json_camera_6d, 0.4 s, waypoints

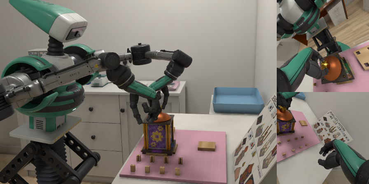R 20 85 1021, 5 97 24, 96 -12 27, 16, tips 15 31 125, 24 62 125, 6 63 126, -10 40 66, -22 39 60. L 81 60 1359, 6 97 21, 100 -5 -6, 14, tips 16 -26 124, 15 -66 125, 6 -45 63, -10 -42 56, -22 -42 51. Base. Camera 585, -4 -97 -24
{"right": {"position": [0.020, 0.085, 1.021], "rotation": [-0.286, -0.219, 0.933, 0.957, -0.116, 0.266], "gripper": 0.016, "thumb": [0.015, 0.031, 0.125], "index": [0.024, 0.062, 0.125], "middle": [0.006, 0.063, 0.126], "ring": [-0.010, 0.040, 0.066], "little": [-0.022, 0.039, 0.060]}, "left": {"position": [0.081, 0.060, 1.359], "rotation": [0.045, -0.218, 0.975, 0.997, -0.052, -0.058], "gripper": 0.014, "thumb": [0.016, -0.026, 0.124], "index": [0.015, -0.066, 0.125], "middle": [0.006, -0.045, 0.063], "ring": [-0.010, -0.042, 0.056], "little": [-0.022, -0.042, 0.051]}, "base": [0.000, 0.000, 0.000]}

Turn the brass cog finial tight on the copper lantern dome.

{"right": {"position": [0.020, 0.084, 1.022], "rotation": [-0.286, -0.219, 0.933, 0.957, -0.116, 0.266], "gripper": 0.017, "thumb": [0.015, 0.031, 0.125], "index": [0.024, 0.062, 0.125], "middle": [0.006, 0.063, 0.126], "ring": [-0.010, 0.040, 0.065], "little": [-0.021, 0.039, 0.060]}, "left": {"position": [0.081, 0.060, 1.359], "rotation": [0.059, -0.221, 0.974, 0.996, -0.049, -0.071], "gripper": 0.000, "thumb": [0.015, -0.031, 0.123], "index": [0.016, -0.062, 0.124], "middle": [0.006, -0.044, 0.063], "ring": [-0.010, -0.042, 0.056], "little": [-0.021, -0.042, 0.051]}, "base": [0.000, 0.000, 0.000]}
